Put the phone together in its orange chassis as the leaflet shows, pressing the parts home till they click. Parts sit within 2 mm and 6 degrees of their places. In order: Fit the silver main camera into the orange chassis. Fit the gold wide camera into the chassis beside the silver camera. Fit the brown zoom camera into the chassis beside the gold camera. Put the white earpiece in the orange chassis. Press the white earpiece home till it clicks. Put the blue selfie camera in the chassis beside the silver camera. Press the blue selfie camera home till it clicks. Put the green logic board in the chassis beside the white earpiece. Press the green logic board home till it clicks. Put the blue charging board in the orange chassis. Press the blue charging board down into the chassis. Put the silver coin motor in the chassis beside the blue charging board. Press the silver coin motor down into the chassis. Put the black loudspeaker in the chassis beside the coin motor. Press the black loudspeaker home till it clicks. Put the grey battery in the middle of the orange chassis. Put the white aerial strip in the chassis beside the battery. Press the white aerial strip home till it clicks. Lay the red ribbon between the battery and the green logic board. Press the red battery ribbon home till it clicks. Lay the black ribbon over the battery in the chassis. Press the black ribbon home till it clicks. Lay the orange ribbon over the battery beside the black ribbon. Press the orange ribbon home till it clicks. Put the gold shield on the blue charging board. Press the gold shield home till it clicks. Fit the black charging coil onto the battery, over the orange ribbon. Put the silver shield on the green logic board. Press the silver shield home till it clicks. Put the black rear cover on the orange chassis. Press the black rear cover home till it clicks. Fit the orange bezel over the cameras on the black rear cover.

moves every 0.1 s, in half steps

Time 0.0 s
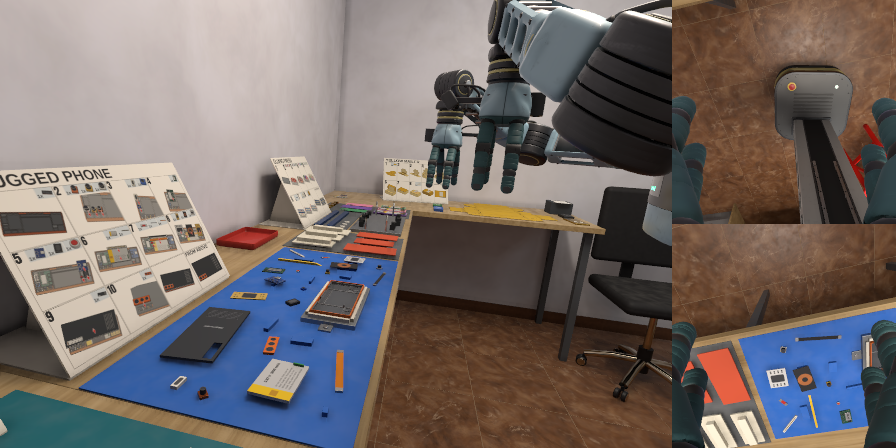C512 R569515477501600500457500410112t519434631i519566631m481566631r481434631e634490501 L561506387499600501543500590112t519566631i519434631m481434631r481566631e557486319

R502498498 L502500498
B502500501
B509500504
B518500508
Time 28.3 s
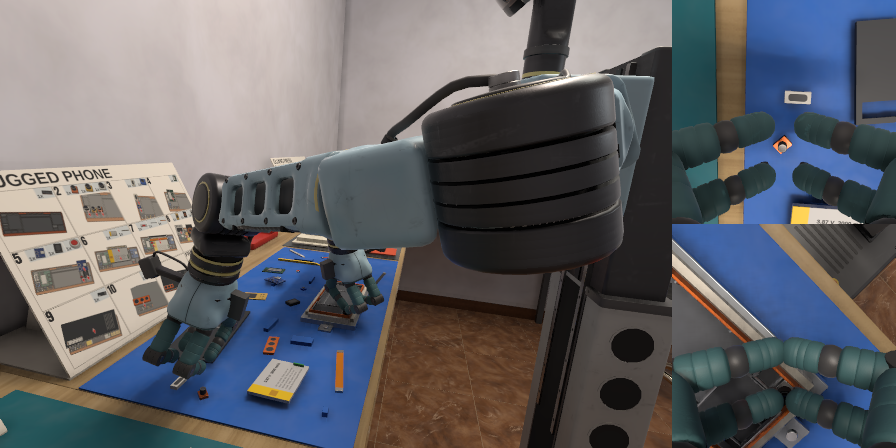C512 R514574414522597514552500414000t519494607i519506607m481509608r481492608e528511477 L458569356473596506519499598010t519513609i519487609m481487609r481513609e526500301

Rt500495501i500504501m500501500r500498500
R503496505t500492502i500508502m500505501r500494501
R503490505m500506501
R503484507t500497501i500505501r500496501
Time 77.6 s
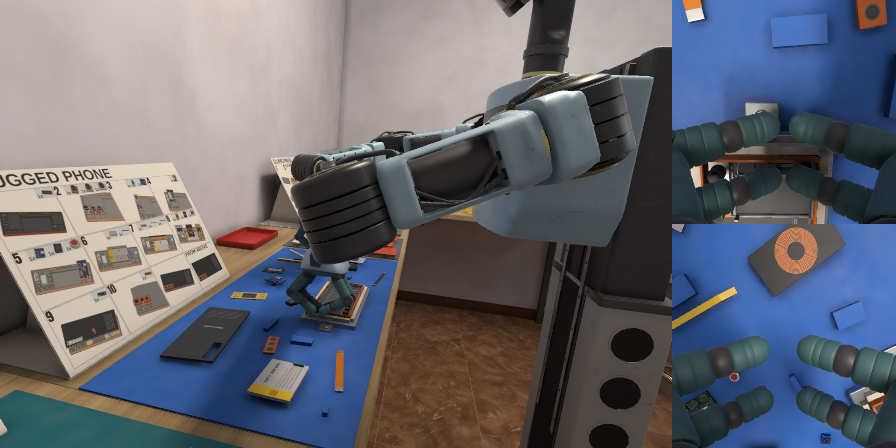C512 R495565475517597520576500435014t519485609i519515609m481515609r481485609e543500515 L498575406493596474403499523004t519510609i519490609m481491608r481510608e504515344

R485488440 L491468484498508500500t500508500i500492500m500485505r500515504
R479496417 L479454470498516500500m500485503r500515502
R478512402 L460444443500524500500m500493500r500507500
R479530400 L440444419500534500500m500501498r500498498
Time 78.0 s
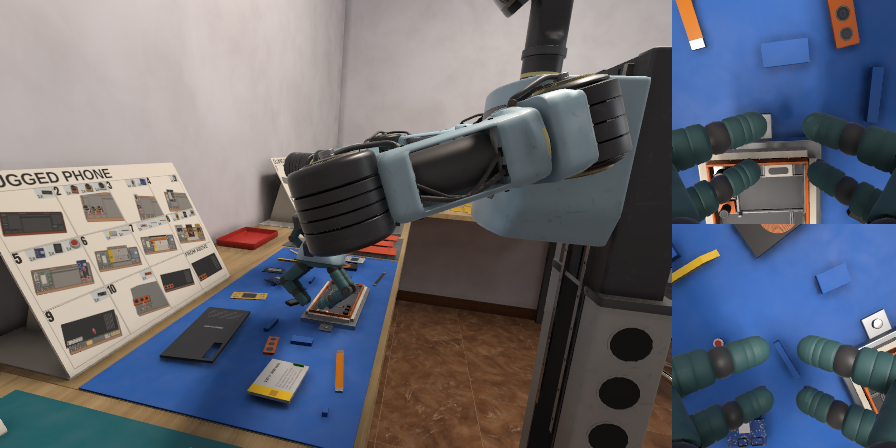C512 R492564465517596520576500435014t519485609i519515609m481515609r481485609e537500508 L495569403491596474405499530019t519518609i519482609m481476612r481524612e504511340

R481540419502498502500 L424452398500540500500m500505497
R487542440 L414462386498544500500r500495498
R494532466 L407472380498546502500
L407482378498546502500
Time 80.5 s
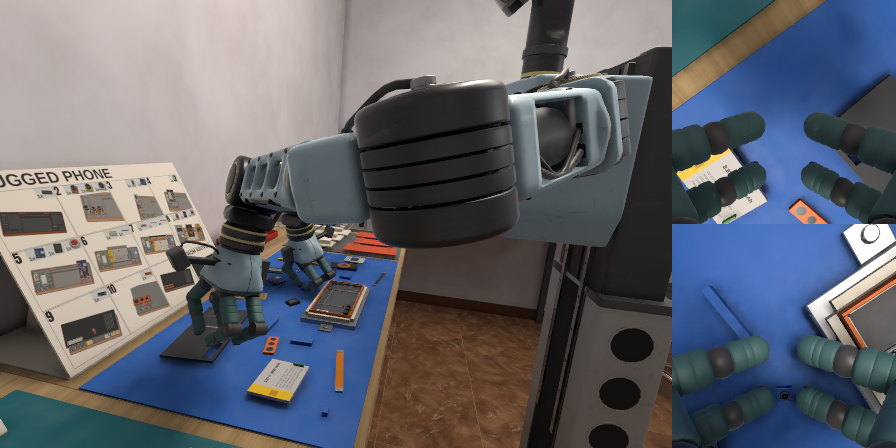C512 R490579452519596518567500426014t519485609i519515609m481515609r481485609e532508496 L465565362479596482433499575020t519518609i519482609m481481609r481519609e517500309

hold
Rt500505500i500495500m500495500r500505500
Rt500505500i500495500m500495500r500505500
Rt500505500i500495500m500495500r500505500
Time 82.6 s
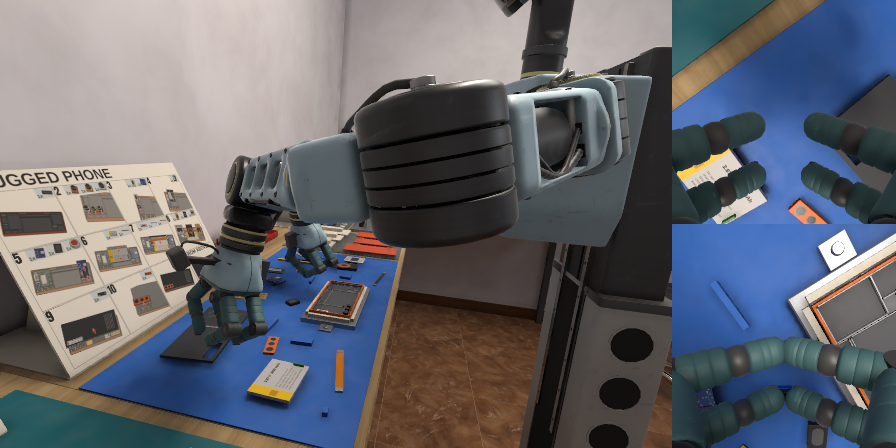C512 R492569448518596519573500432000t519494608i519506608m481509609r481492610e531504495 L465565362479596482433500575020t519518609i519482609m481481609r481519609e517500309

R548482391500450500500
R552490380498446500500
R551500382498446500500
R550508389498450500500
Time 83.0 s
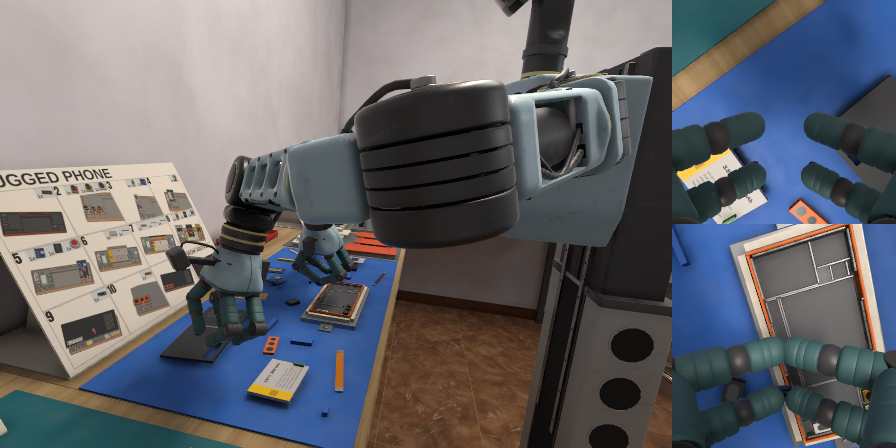C512 R499567430512596524589500454000t519494608i519506608m481509609r481492610e528504484 L465565362479596482433499575020t519518609i519482609m481481609r481519609e517500309

R542518408498456500500
R534524427498464500500
R521520453498476502500
hold
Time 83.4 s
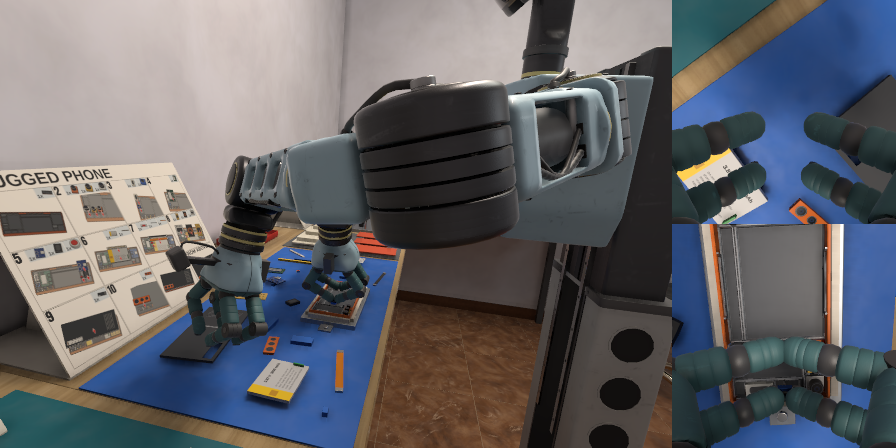C512 R505571416507596525597500474000t519494608i519506608m481509609r481492610e527506474 L465565362479596482433499575020t519518609i519482609m481481609r481519609e517500309

hold
hold
R504498501500500500500
hold
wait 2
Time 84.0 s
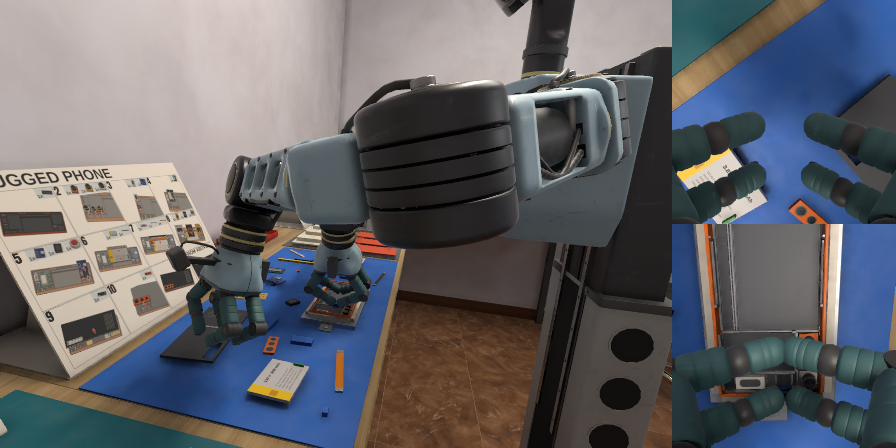C512 R505571415506597525597500476000t519494608i519506608m481509609r481492610e527506473 L465565362479596482433499575020t519518609i519482609m481481609r481519609e517500309

R500504502
R500508502
R500514502500502500500
R502514500
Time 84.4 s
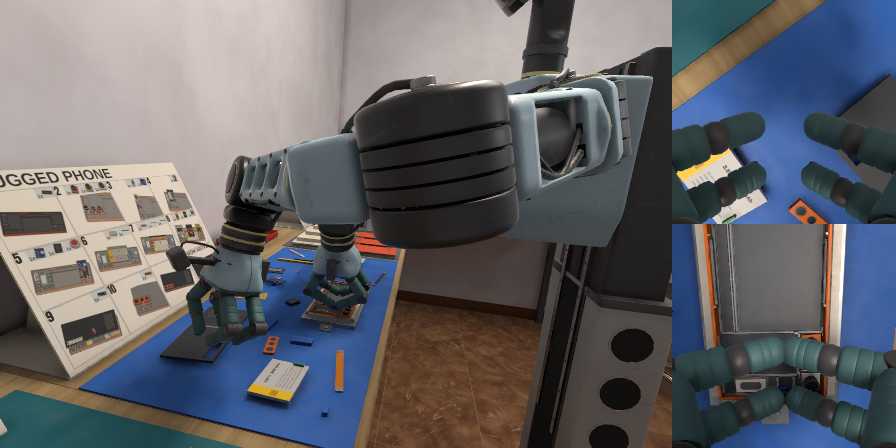C512 R505573415506597525597500476000t519494608i519506608m481509609r481492610e527506473 L465565362479596482433499575020t519518609i519482609m481481609r481519609e517500309

R502512500
hold
hold
R504500503
hold
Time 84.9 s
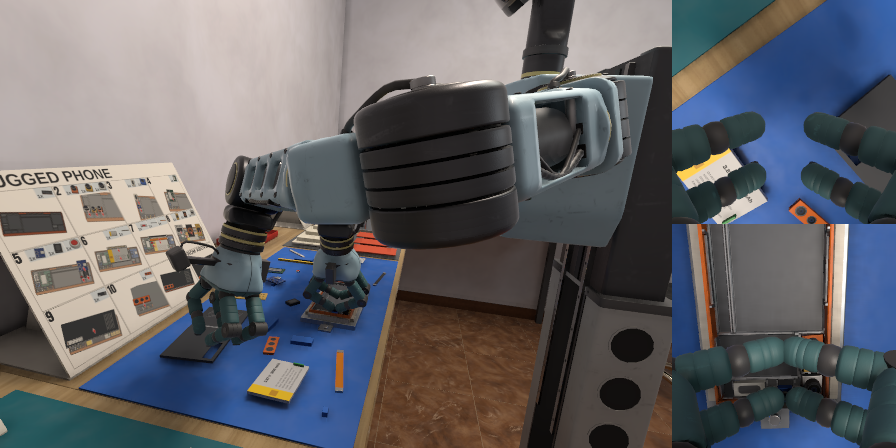C512 R505574415506597525597500475000t519494608i519506608m481509609r481492610e527507473 L465565362479596482433499575020t519518609i519482609m481481609r481519609e517500309

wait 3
R502498500t500500499i500498498m500496496r500504496
R502496500t500495500i500504500m500501498r500498498
Rt500502501i500498501m500499500r500501500
R502494502t500502500i500498500m500498499r500503499
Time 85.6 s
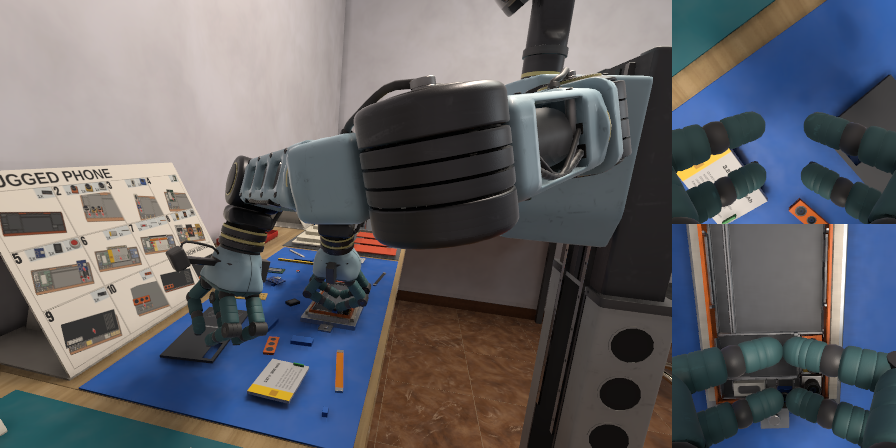C512 R505573415506597525597500475000t519492608i519507608m481509608r481492608e527507473 L465565362479596482433499575020t519518609i519482609m481481609r481519609e517500309

R501494504t500504499i500495498m500495498r500505498
Rt500504497i500494496m500494496r500507496
R499498504m500494496
R501504504i500494496m500495497
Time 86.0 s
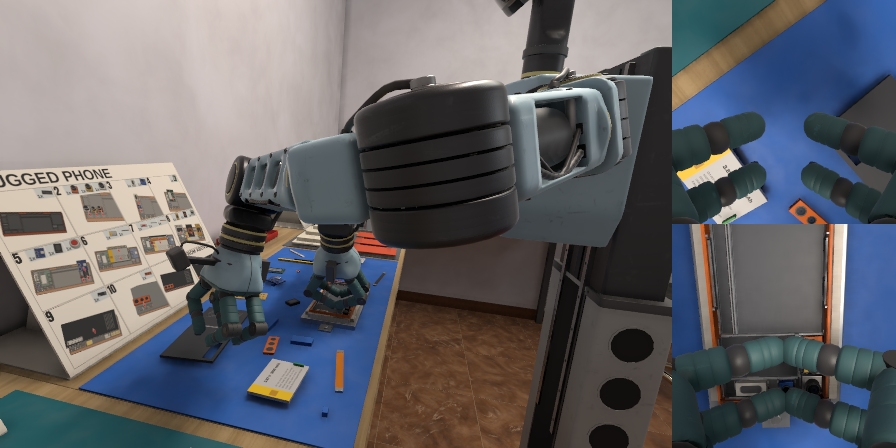C512 R505573416506597525597500475000t519494608i519506608m481507608r481495608e527507473 L465565362479596482433499575020t519518609i519482609m481481609r481519609e517500309

R502508502
R502514502
R502518502
hold
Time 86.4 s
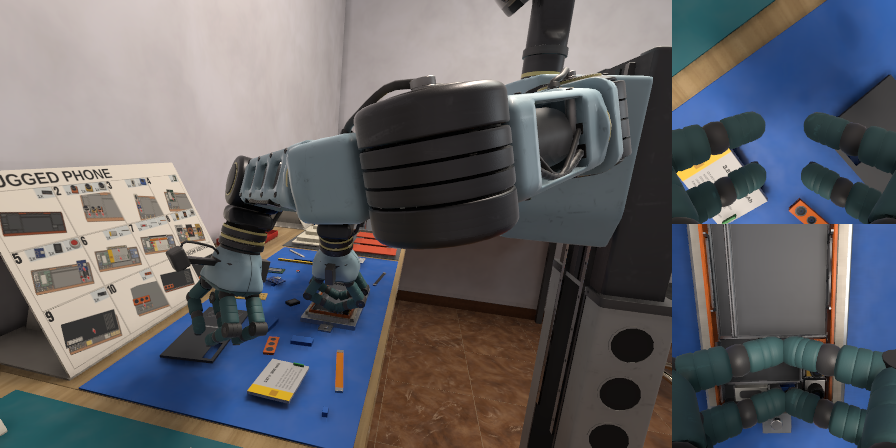C512 R505575416507597525597500475000t519494608i519505608m481506607r481495608e527507473 L465565362479596482433499575020t519518609i519482609m481481609r481519609e517500309

R504510503
hold
R502506502
hold
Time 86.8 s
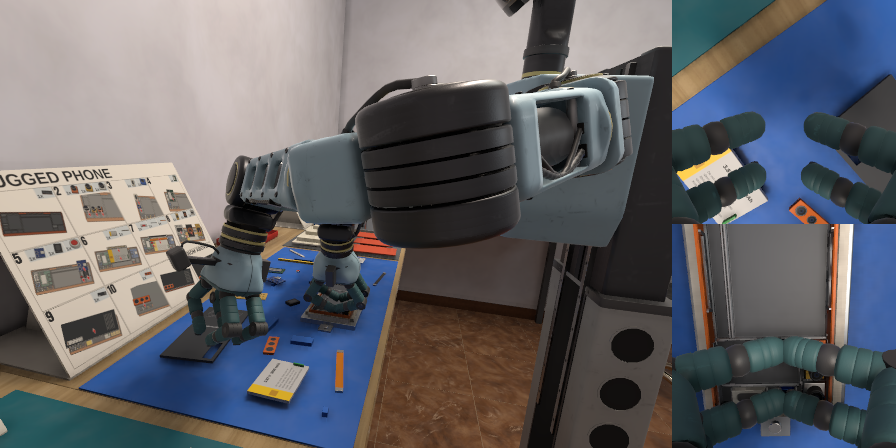C512 R505575416506597525597500475000t519494608i519505608m481506606r481495608e527508473 L465565362479596482433499575020t519518609i519482609m481481609r481519609e517500309

hold
R504496503
R501484504502496500500
R490474522502484500500t500498499i500500498m500501501r500499499
R475466544500466500500t500489501i500511501m500511502r500489501
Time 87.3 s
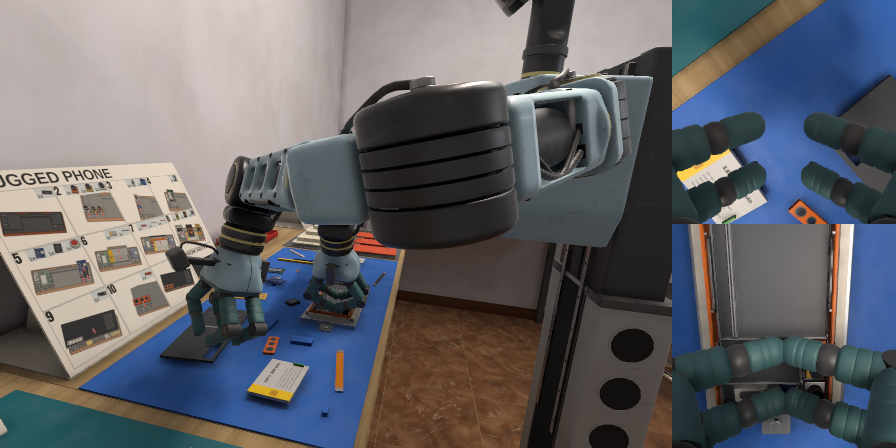C512 R504574416506597525597500477000t519494608i519505608m481506607r481494608e527507474 L465565362479596482433499575020t519518609i519482609m481481609r481519609e517500309

R453466574500442500500t500486501i500518501m500518502r500482501
R434468601500422500500t500484501i500518501r500483501
R417474623500406500500m500511501
R409480633502398502500
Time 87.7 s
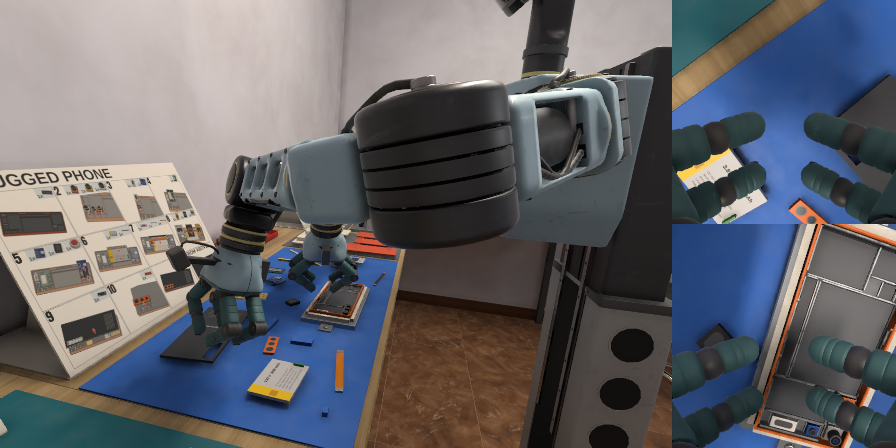C512 R495569429496597525599500513030t519477609i519523609m481523609r481478609e527501485 L465565362479596482433499575020t519518609i519482609m481481609r481519609e517500309

R404486640502392502500i500502500
R401492642502390502500
R401496644502390502500
R403502642502392502500
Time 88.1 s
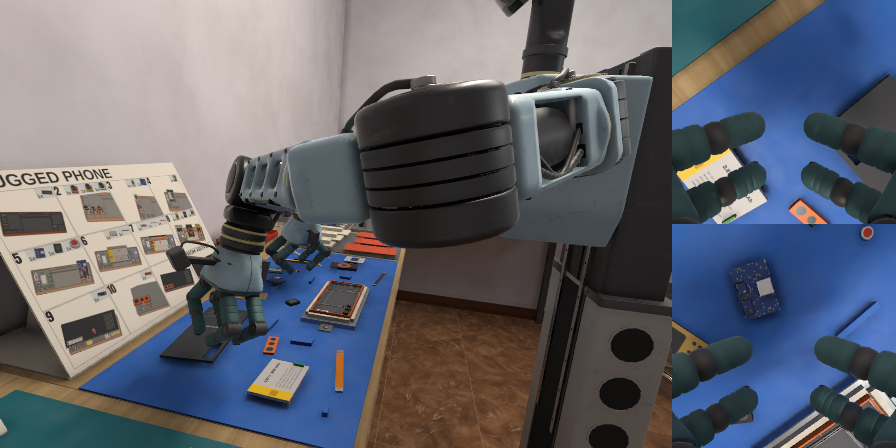C512 R479568449483597519575500566034t519475609i519525609m481524610r481475609e532496501 L465565362479596482433499575020t519518609i519482609m481481609r481519609e517500309

R408508637500396502500
R416514626500404502500
R429520606499418504500
R443522585499432504500
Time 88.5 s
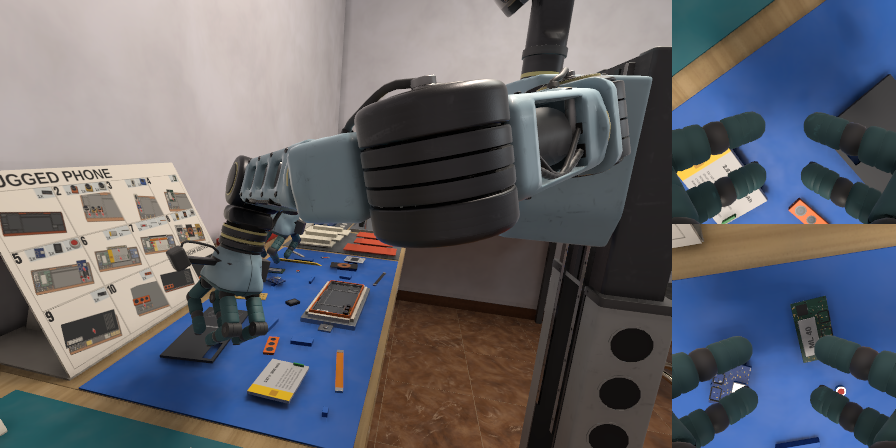C512 R466570468476597507532501595034t519475609i519525609m481524610r481475609e538496510 L465565362479596482433499575020t519518609i519482609m481481609r481519609e517500309

R463518556501456504500
hold
R494504511500490502500
hold
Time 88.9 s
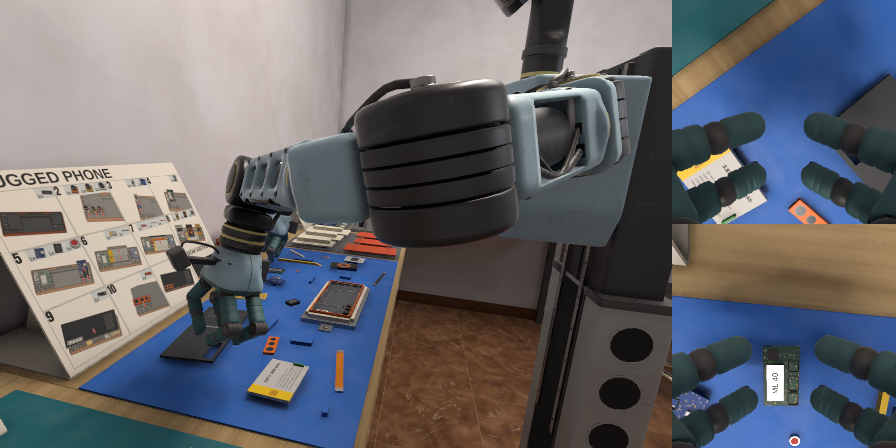C512 R461572475474596503513501599034t519475609i519525609m481524610r481475609e539497512 L465565363479596482433499575020t519518609i519482609m481481609r481519609e517500309

R502500500
hold
hold
R501514496502502500500
R501526494502504500500
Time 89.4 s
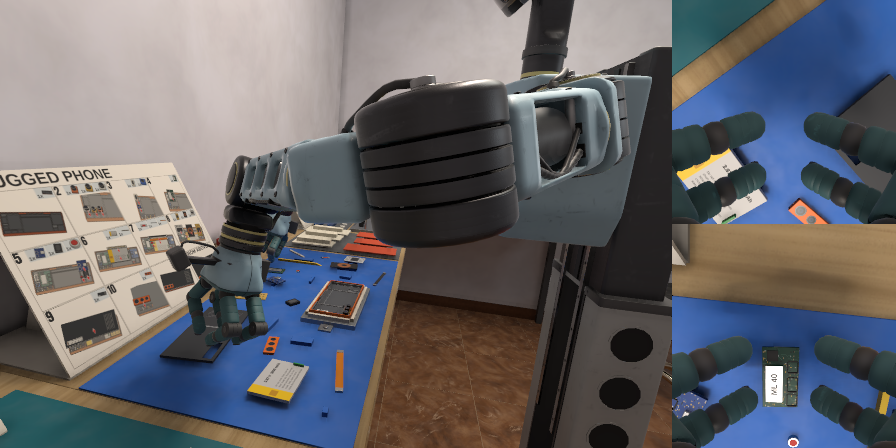C512 R461572475474596502513501599034t519475609i519525609m481524610r481475609e539498512 L465565362479596482433499575020t519518609i519482609m481481609r481519609e517500309

R501536494
R501536496500504500500
R502530498
R502522500t500506500i500494500m500495500r500506500
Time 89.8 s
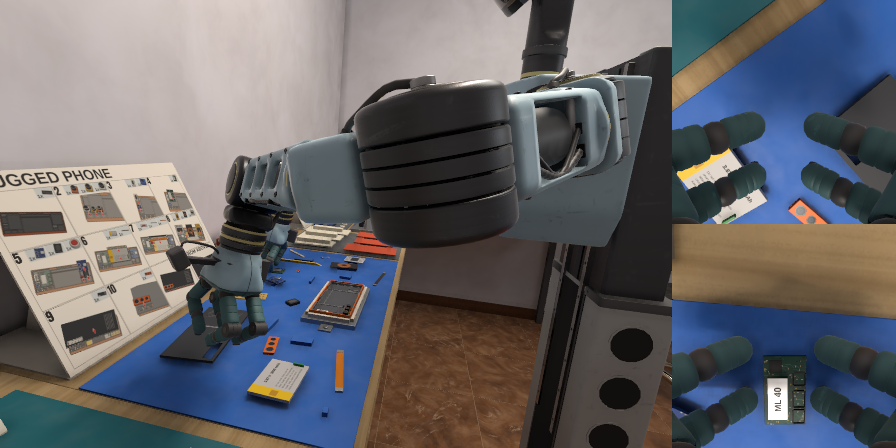C512 R461577474474597503514500599034t519475609i519525609m481524610r481475609e538500510 L465565362479596482433499575020t519518609i519482609m481481609r481519609e517500309

R504512501t500504500i500497500m500498500r500503500
Rt500503499i500495498m500495498r500505498
Rt500505496i500491495m500490495r500509495
Rt500507496i500489494m500488494r500511494
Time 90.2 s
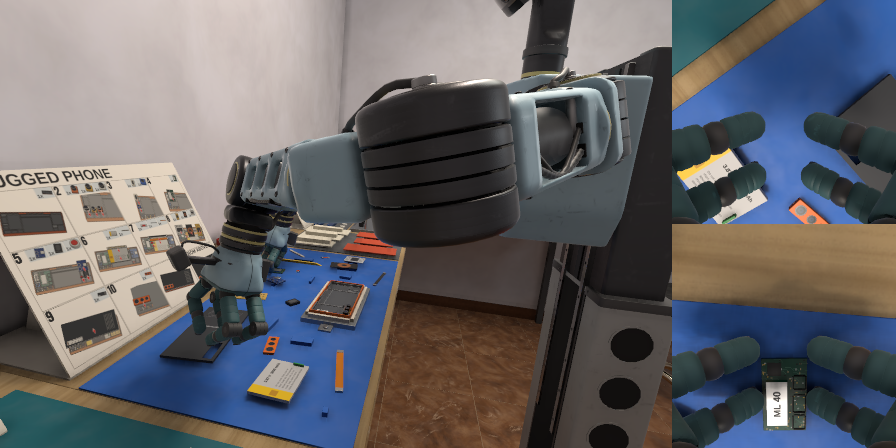C512 R461579474474597503515500599023t519480608i519519608m481520608r481481608e538501509 L465565362479596482433499575020t519518609i519482609m481481609r481519609e517500309

hold
Ri500495498m500493497r500508497
Rt500503499m500492497
Rt500502499r500508496
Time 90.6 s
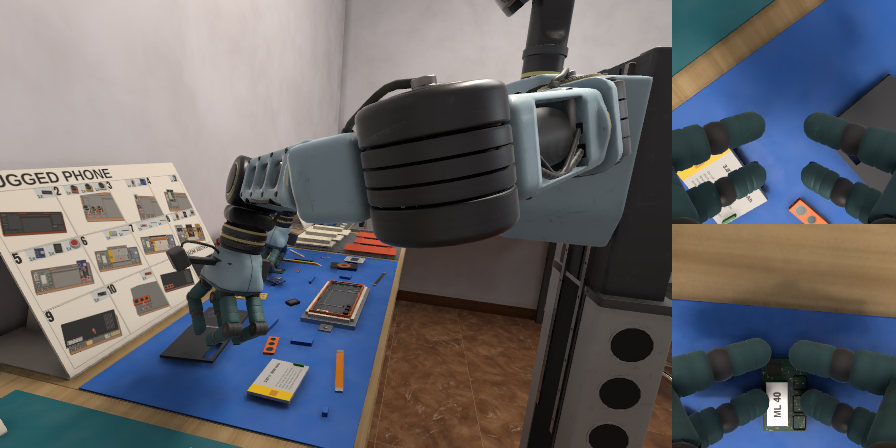C512 R461579474474597503515501599009t519486606i519510604m481518607r481483608e538501509 L465565362479596482433499575020t519518609i519482609m481481609r481519609e517500309

R502494500i500500501
R502486500m500492496
R502476500
R502468500
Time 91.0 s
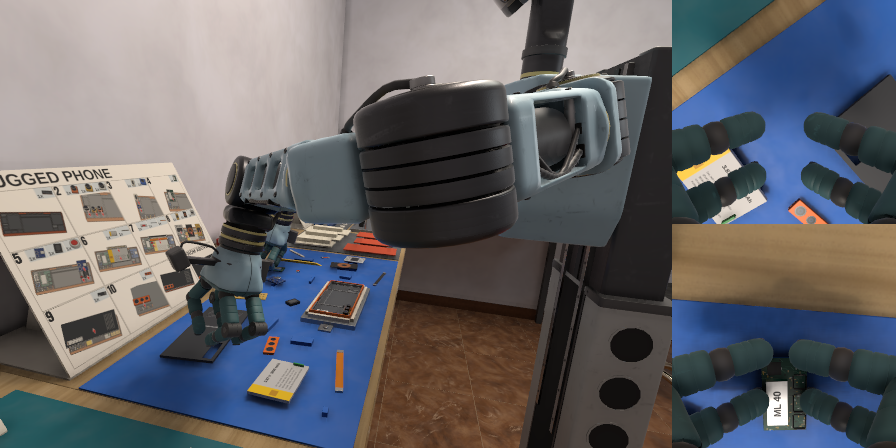C512 R461578474474596503515501599008t519487606i519511604m481518608r481483608e538500510 L465565362479596482433500575020t519518609i519482609m481481609r481519609e517500309

R504464501
R502466500
R502476500
R502486500
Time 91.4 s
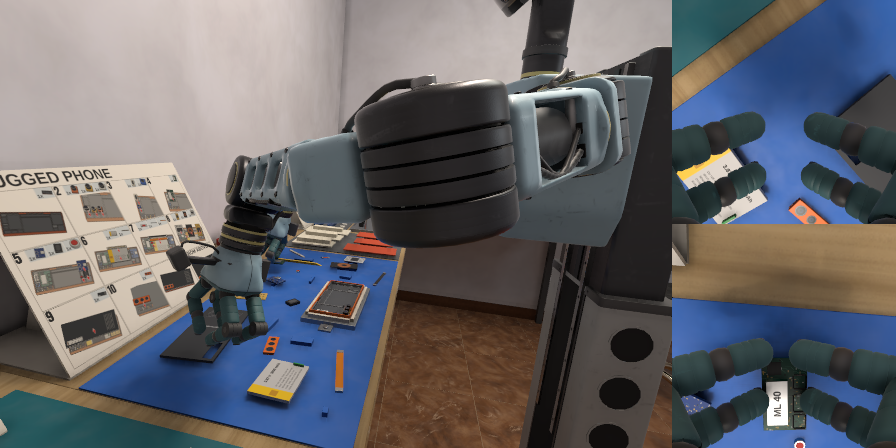C512 R461573474474596503515501599008t519487606i519511605m481518608r481483608e539498511 L465565362479596482433499575020t519518609i519482609m481481609r481519609e517500309

hold
hold
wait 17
R505496497
R514488482500502500500
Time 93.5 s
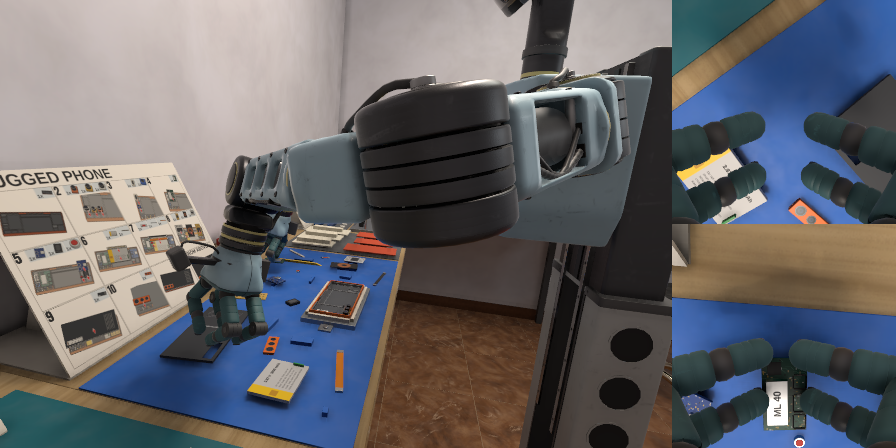C512 R461572474474596503515501599008t519487606i519511605m481518608r481483608e539498511 L465565362479596482433499575020t519518609i519482609m481481609r481519609e517500309

R526480460
R542476431500504500500
R557476405500504500500e488478488
R569480387500504500500e482480478
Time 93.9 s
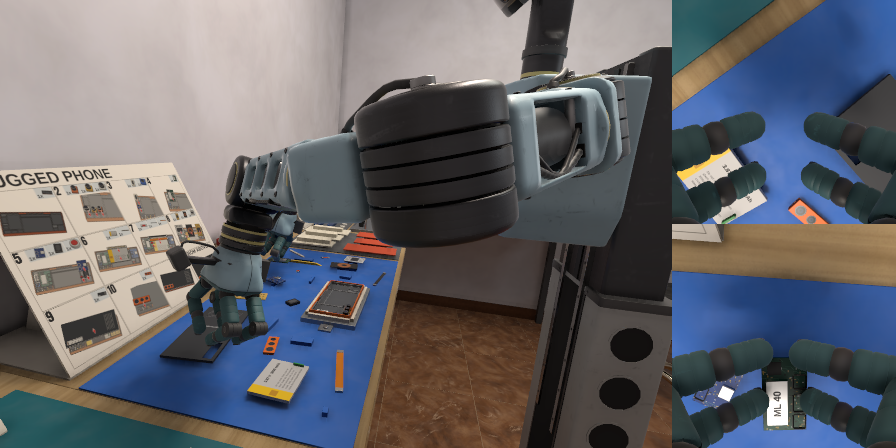C512 R466569466474596504516500599008t519487606i519511605m481518608r481483608e538496511 L465565362479596482433500575020t519518609i519482609m481481609r481519609e517500309

R577484374500506500500e477488469
R582490369e471496458
R585494368500506500500
R583500367500506500500
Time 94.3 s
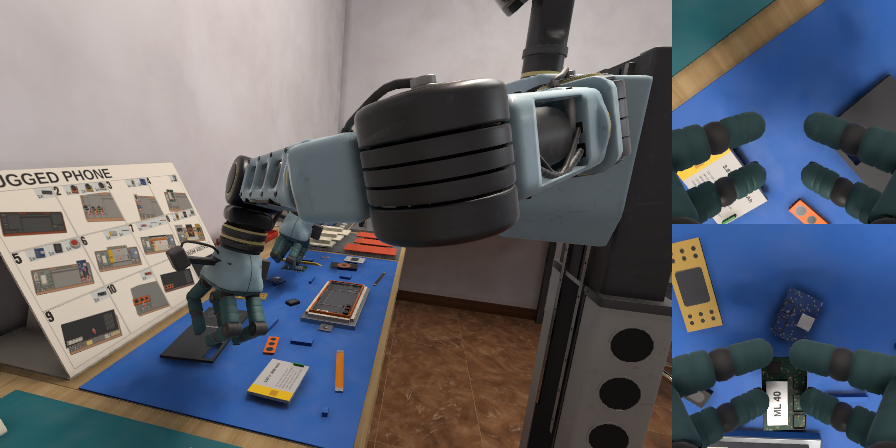C512 R477568448473596505519500598008t519487606i519511605m481518608r481483608e535494506 L465565362479596482433499575020t519518609i519482609m481481609r481519609e517500309

R581504367498506498500
R577508374
R571512385498504498500
R563518404500504500500
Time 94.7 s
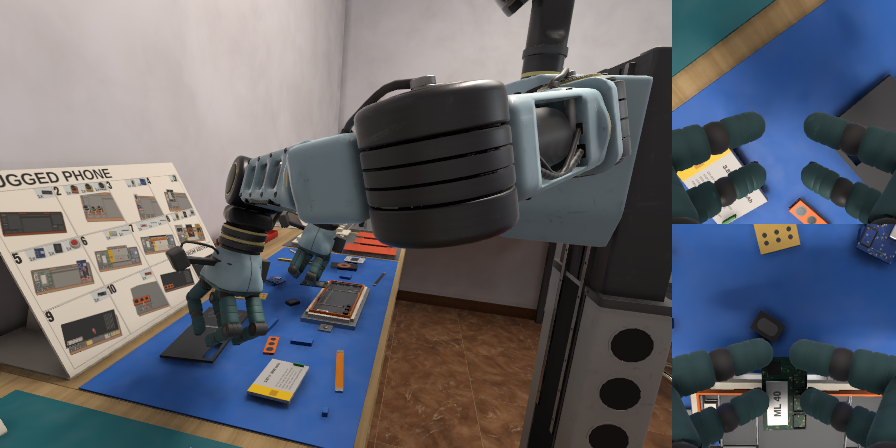C512 R490569426474596506522500598008t519487606i519511605m481518608r481483608e529496494 L465565362479596482433499575020t519518609i519482609m481481609r481519609e517500309

R552520422
R534516450
hold
R508502491498500500500
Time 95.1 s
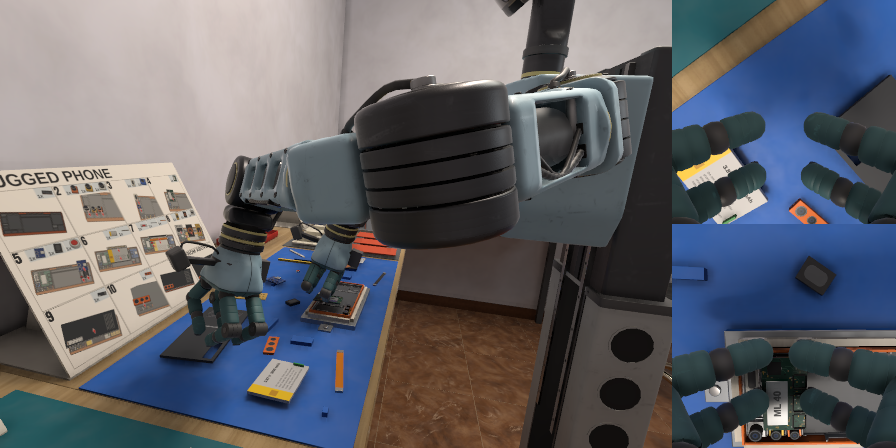C512 R497571416474596507523500597008t519487606i519511605m481518608r481483608e527499486 L465565362479596482433499575020t519518609i519482609m481481609r481519609e517500309

R504500499
hold
hold
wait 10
R502504502
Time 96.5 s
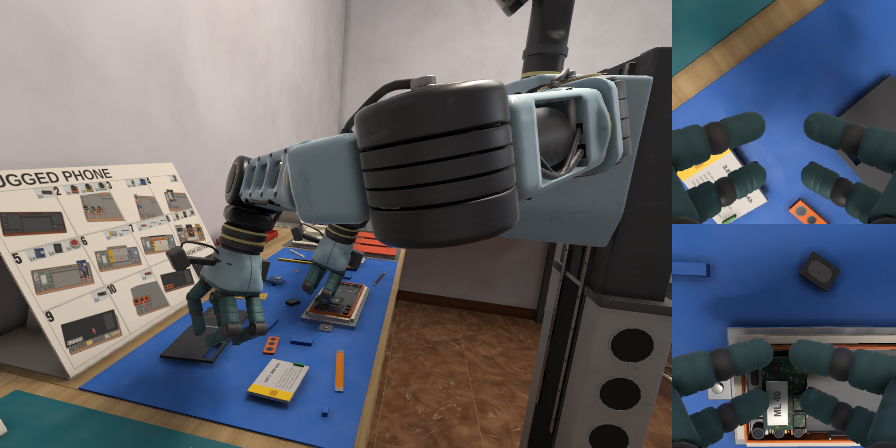C512 R497572416474597506523500597008t519487606i519511605m481518608r481483608e527499486 L465565362479596482433499575020t519518609i519482609m481481609r481519609e517500309

R502510502
R501518504500498502500
R502520502
hold
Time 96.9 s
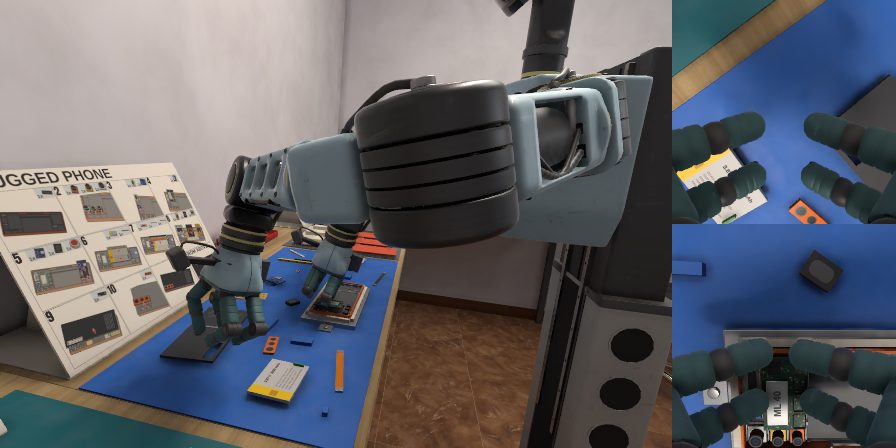C512 R497574416474596506523501597008t519487606i519511605m481518608r481483608e527500486 L465565362479596482433499575020t519518609i519482609m481481609r481519609e517500309

R502508502500500500500
hold
hold
hold
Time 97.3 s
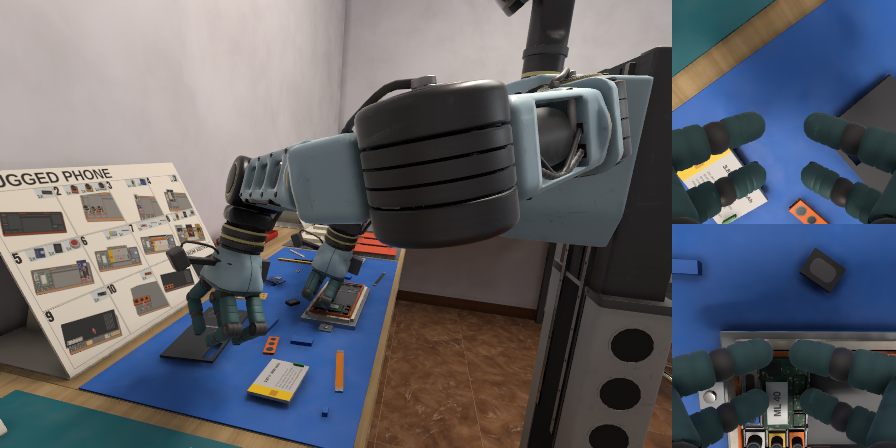C512 R497575416474596506523500597008t519487606i519511605m481518608r481483608e527500486 L465565362479596482433499575020t519518609i519482609m481481609r481519609e517500309

hold
hold
R504500503
hold
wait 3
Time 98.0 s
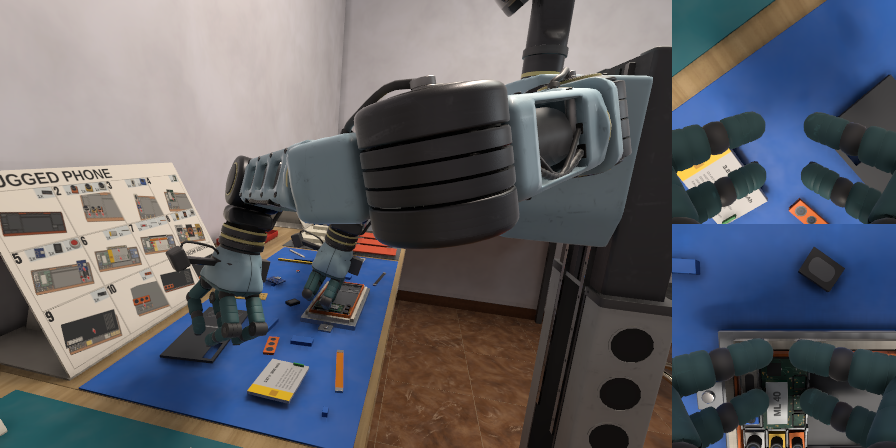C512 R497575416474596506523500597008t519487606i519511605m481518608r481483608e527500486 L465565362479596482433499575020t519518609i519482609m481481609r481519609e517500309

hold
hold
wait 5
R502496502
R502494500t500498500i500502501m500494497r500505497
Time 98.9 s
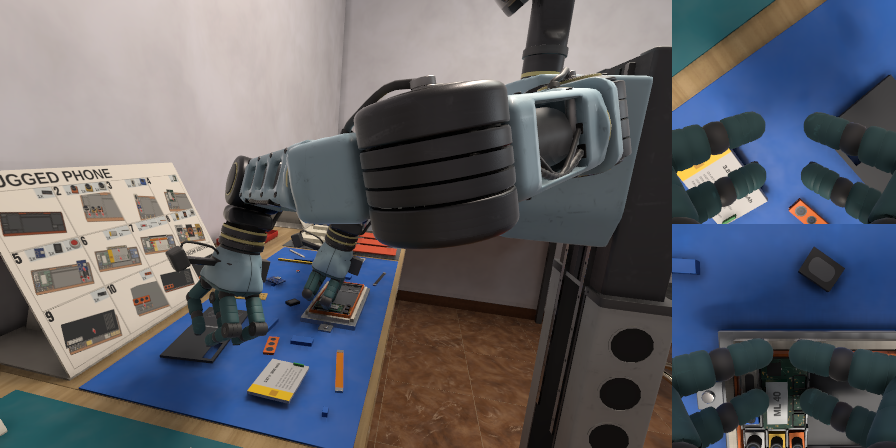C512 R497575416474596506523500597008t519487606i519511605m481518608r481483608e527500486 L465565362479596482433499575020t519518609i519482609m481481609r481519609e517500309

R502490500t500493502i500508503m500501500r500499500
R502488500t500500503i500503504m500501501r500499501
R502490502t500501502i500500503m500499500r500501500
R502492502t500505499i500494499m500495498r500505498
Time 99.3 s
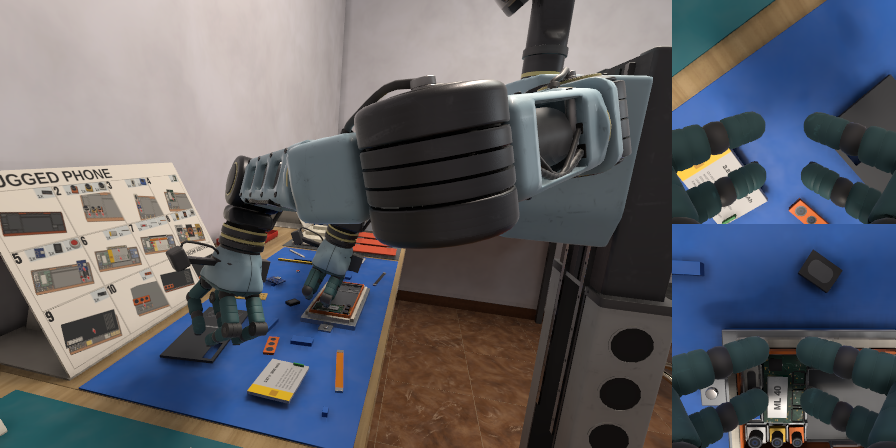C512 R497573416474596506523500597013t519485609i519514608m481518608r481483608e527500486 L465565362479596482433499575020t519518609i519482609m481481609r481519609e517500309

R502494502t500505496i500491495m500491495r500509495
R502494502t500500501i500500501m500500501r500500501
Rt500502500i500499500m500498500r500502500
Rt500498503i500505504m500503504r500497504
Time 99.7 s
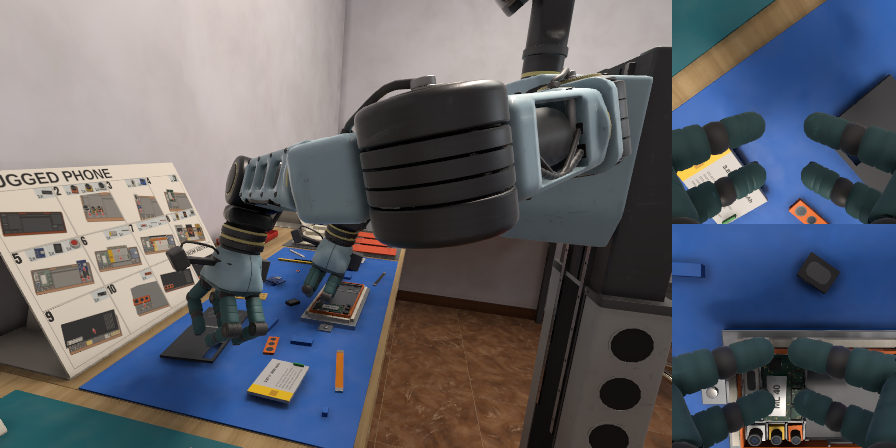C512 R497573416474596506523500597007t519487608i519510607m481514607r481487607e527499487 L465565362479596482433499575020t519518609i519482609m481481609r481519609e517500309

R502500500t500499501m500500502r500500502
hold
R502504500
R502506500
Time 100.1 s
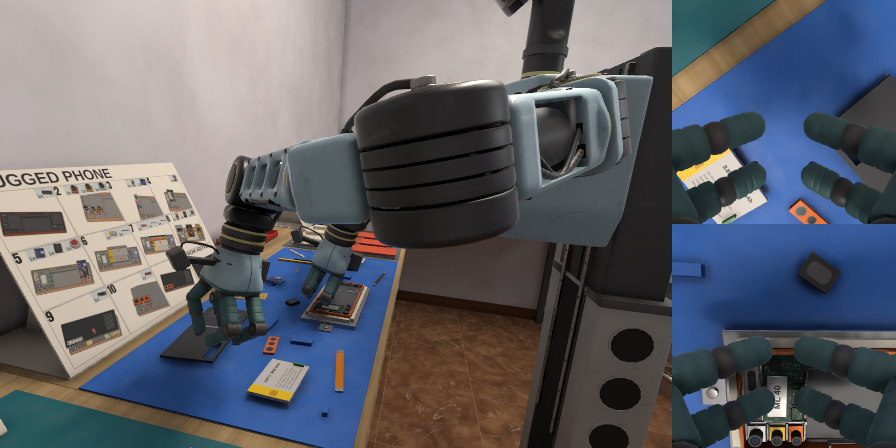C512 R497573416474596506523500597011t519486609i519513609m481514609r481486609e527499487 L465565362479596482433499575020t519518609i519482609m481481609r481519609e517500309

R502514502
R502518502
hold
hold
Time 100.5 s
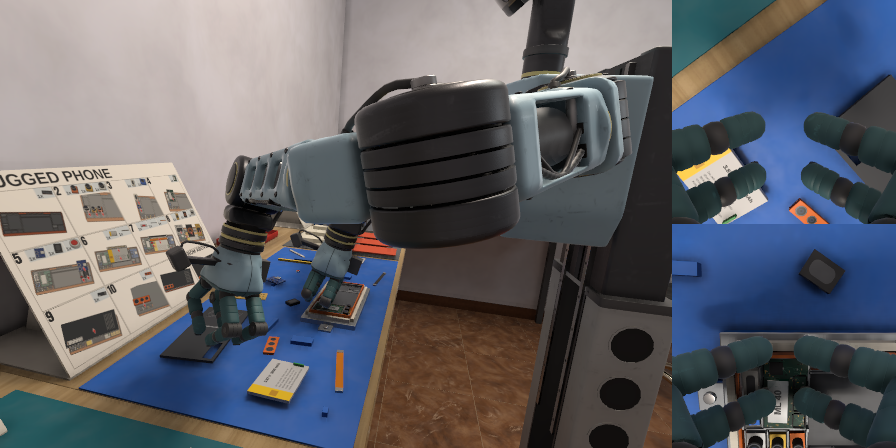C512 R497575416474596506523501597011t519486609i519513609m481514609r481487607e527500486 L465565362479596482433499575020t519518609i519482609m481481609r481519609e517500309

R504508503r500499502
R504506503
Rr500499503
Rr500499504
R504504503r500498504 L501496504
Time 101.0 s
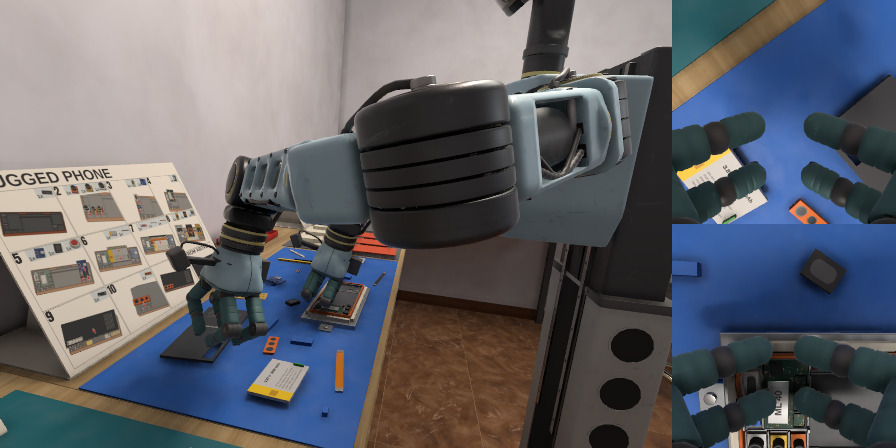C512 R497575416474597505523501597011t519486609i519513609m481514609r481487607e527501486 L465565362479596482433499575020t519518609i519482609m481481609r481519609e517500309

R501496504r500498505 L504488511
R498486508t500494500i500507500m500506500r500491505 L508480524
R488474518500504502500t500489501i500511501m500511501r500483505 L512474543
R475466534500510502500i500510500r500482503 L517472560
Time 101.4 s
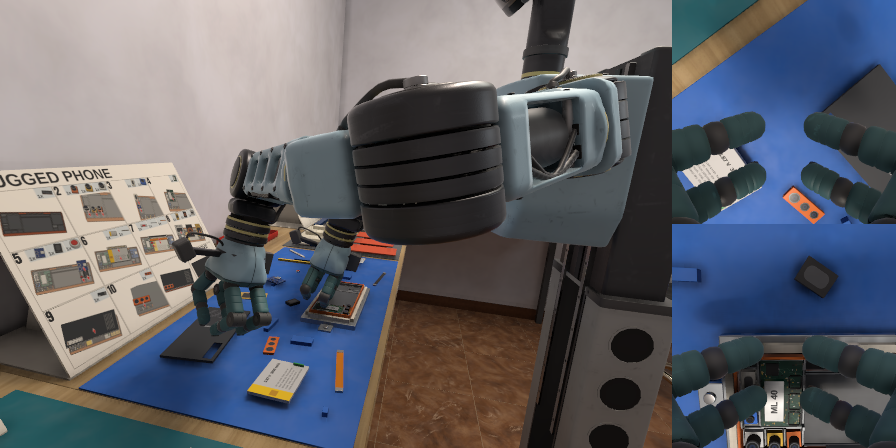C512 R496573417474596506524501597025t519479609i519520610m481520609r481478612e528500487 L466563366479596482433499575020t519518609i519482609m481481609r481519609e516500310

R458464557500518500500i500507500r500492499 L520474573
R442466578502524500500t500498500m500503500r500500498 L523480582
R430472597502530500500 L524486586500502498500e463500556
R424480608500532500500 L524494588
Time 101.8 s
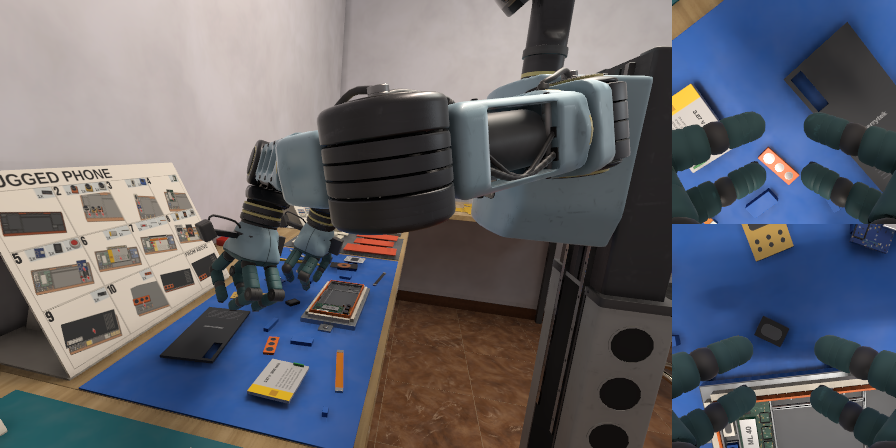C512 R488568427475596509534500594033t519475610i519525610m481524610r481474610e529497493 L468560377479596482433499575020t519518609i519482609m481481609r481519609e511501317

R419488613500534502500r500501499 L524500588
R417496612500534502500 L522504586
R422506607502532502500 L523510582
R430514599502530500500 L521516571
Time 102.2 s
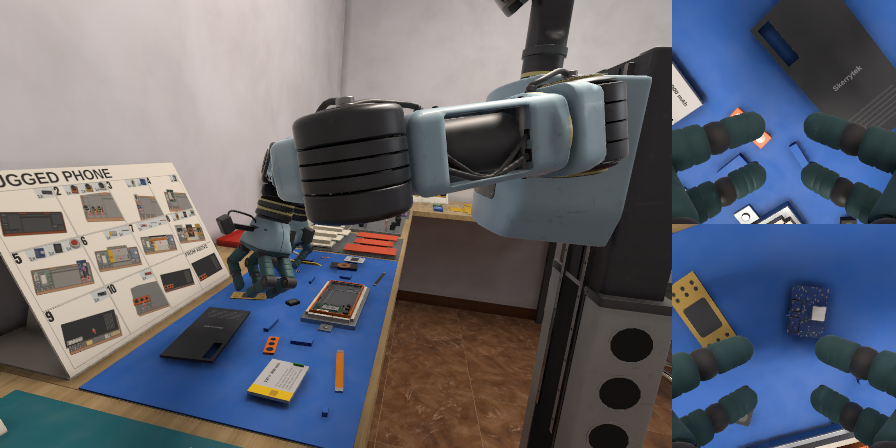C512 R473568446477596513552501585034t519475610i519525610m481525610r481475610e531496499 L471561392480596482434500575020t519518609i519482609m481481609r481519609e506502328

R443522583502526500500 L519520559
R455524567502522502500 L516522546
R472520541 L510518531
R488512522
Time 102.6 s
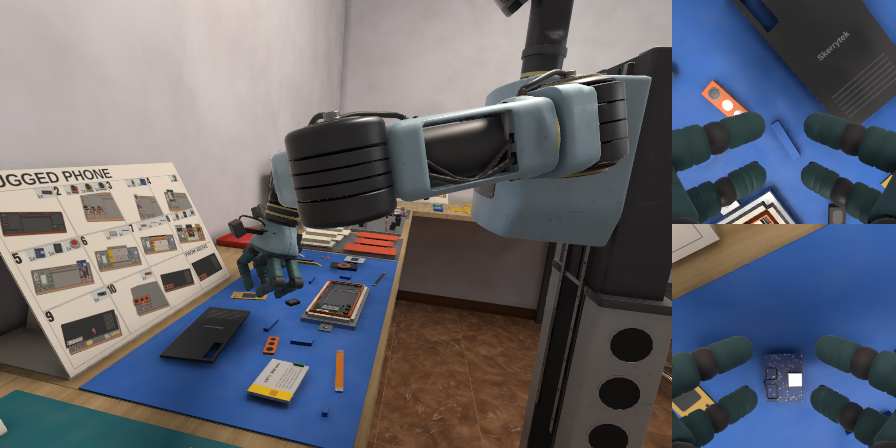C512 R465571456479596516561500579034t519475610i519525610m481525610r481475609e532498499 L473564399480596482434500575020t519518609i519482609m481481609r481519609e503504335

R497504507
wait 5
R502498498
hold
R502498498
hold
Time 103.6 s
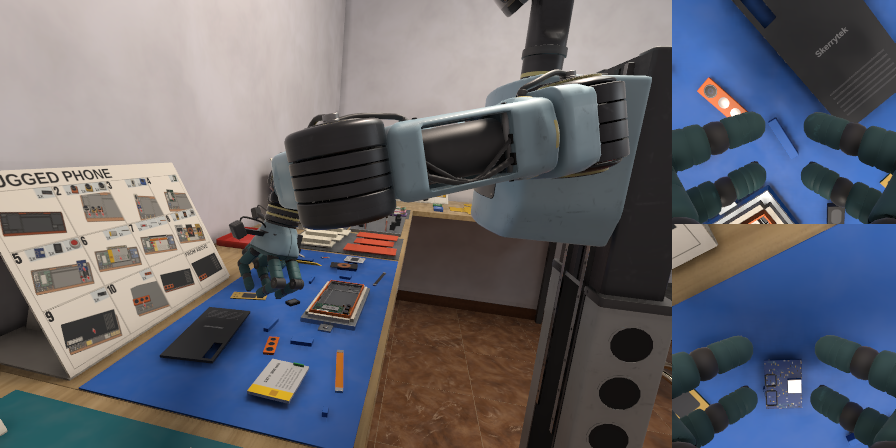C512 R465572457478596517562500579034t519475610i519525610m481525610r481475609e532498499 L473564399479596482434500575020t519518609i519482609m481481609r481519609e503504335

hold
R503510496508500500500
R505520495515498499500
R505528495516498499500
R505528495515498499500
